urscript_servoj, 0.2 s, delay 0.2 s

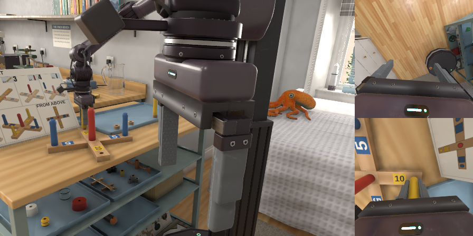R joints 49 63 -86 79 -54 -11 88, 411 -414 59, 0 0 -100, 23 -97 0, 22. L joints -13 107 -11 100 -63 12 103, 375 520 284, 0 1 -100, 0 -100 -1, 110. Torso joints 859. Base. Camera 487 731 419, -39 -87 -29, -92 39 6
servoj([0.8548, 1.1040, -1.4970, 1.3724, -0.9419, -0.1875, 1.5296]) # right
rq_move(203) # right
servoj([-0.2320, 1.8706, -0.1860, 1.7370, -1.1009, 0.2117, 1.7947]) # left
rq_move(0) # left
set_torso([0.859])
set_base([0.000, 0.000, 0.0000])

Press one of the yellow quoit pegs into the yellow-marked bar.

servoj([0.8456, 1.0896, -1.4999, 1.3506, -0.9277, -0.1833, 1.5212]) # right
rq_move(254) # right
servoj([-0.2380, 1.8711, -0.1798, 1.7358, -1.1016, 0.2122, 1.7955]) # left
set_base([0.000, 0.000, 0.0001])
